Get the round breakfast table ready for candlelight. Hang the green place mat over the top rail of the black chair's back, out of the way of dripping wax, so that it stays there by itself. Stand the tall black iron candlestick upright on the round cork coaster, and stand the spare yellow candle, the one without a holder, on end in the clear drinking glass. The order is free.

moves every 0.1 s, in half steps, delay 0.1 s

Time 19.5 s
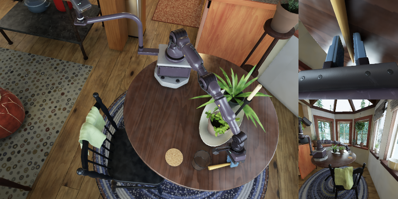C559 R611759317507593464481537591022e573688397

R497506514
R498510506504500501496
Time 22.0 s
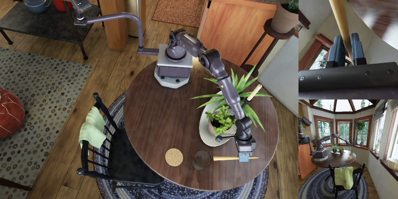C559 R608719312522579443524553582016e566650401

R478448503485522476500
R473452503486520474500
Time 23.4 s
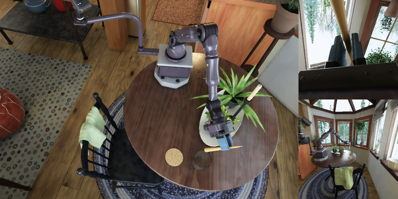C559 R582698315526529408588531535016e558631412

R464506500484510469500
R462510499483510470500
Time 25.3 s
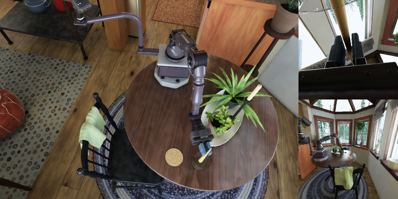C559 R569721315519500402598500519016e553654395

R500534500
R502520501
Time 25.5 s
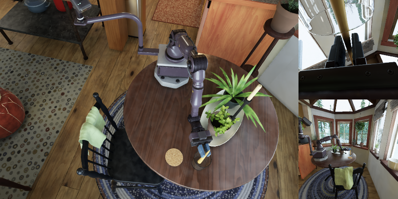C559 R569725315519500402598500519016e553657394

hold
hold
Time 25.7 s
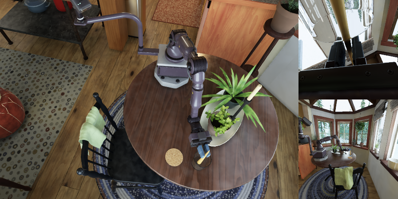C559 R569726315519499402598500519016e554658394

hold
R499506502
R499510502
R499516502
R500500500
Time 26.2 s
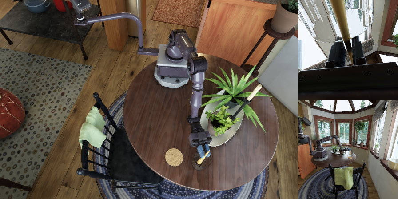C559 R569726315519499402598500519016e553658394

hold
hold
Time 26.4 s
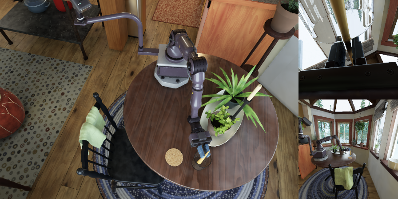C559 R569726315519499402598500519016e553658394

hold
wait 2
R499500502500500500524
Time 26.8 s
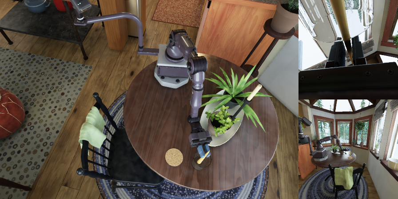C559 R569726315519500402598500519016e553658394

hold
R500500500
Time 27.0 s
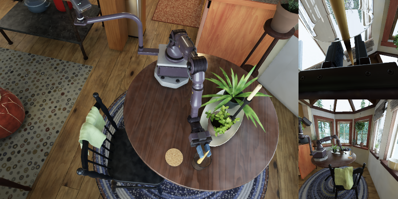C559 R569726315519500402598500519040e553658394

hold
hold
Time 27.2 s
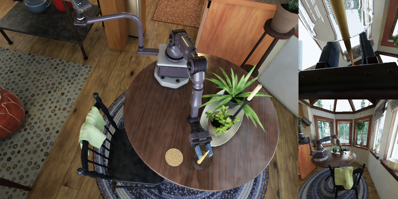C559 R569726315519500402598500519040e553658394

hold
hold
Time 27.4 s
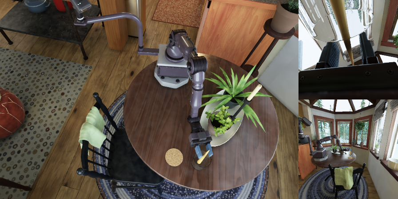C559 R569726315519500402598500519040e553658394

hold
hold
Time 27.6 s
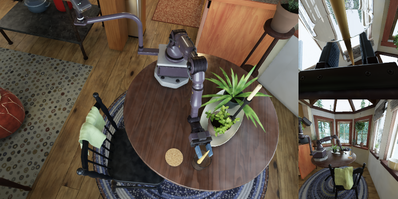C559 R569726315519500402598500519040e553658394

hold
hold
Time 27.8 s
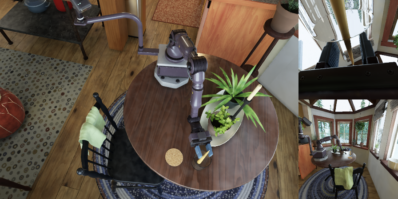C559 R569726315519500402598500519040e553658394

hold
hold
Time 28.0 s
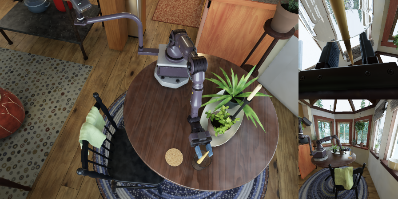C559 R569726315519500402598500519040e553658394

hold
hold
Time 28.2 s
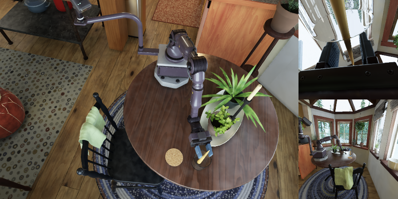C559 R569726315519500402598500519040e553658394

hold
hold
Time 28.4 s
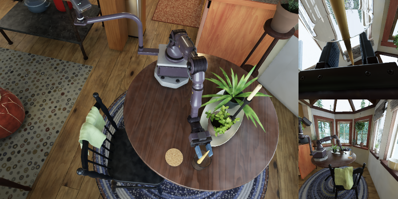C559 R569726315519500402598500519040e553658394

R495490530502500501524
R490474556504500499500
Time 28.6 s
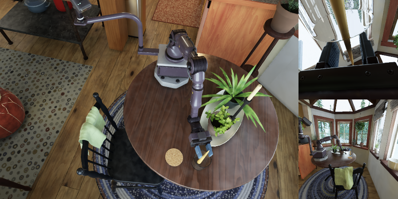C559 R568725318519500402598500519048e553656395

R490442550512500502500
R493414531520500503500
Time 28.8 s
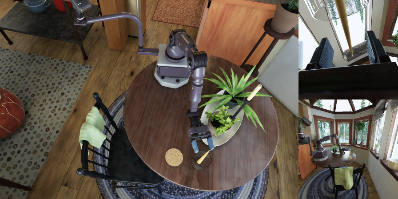C559 R567719324519504402598500519064e553647398

R497400514526500505500
R502396505530500507500
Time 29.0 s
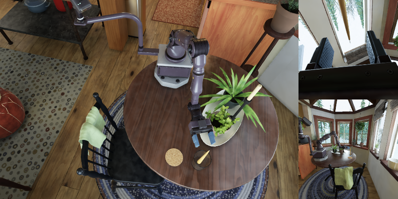C559 R567709326519514403598500519064e551635407

R513398516531496507500
R526408535530492507500
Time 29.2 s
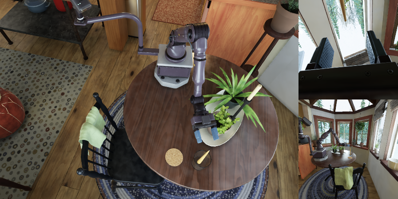C559 R568697327519526405598500520064e549624417

R541434562527486508500
R553460581523482508500
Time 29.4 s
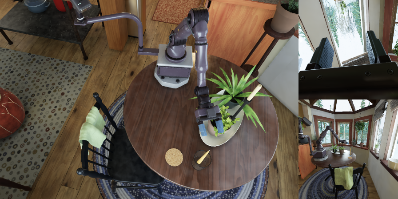C559 R572689333523536410597501525064e548617427

R558484591519478507500
R561498597515478505500
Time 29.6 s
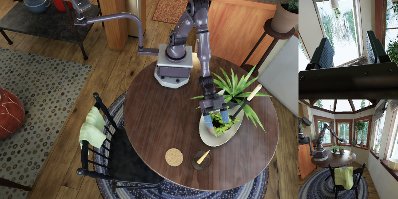C559 R579687344529543415594501533064e548613436

R561504597514478507500
R561504597514476507500
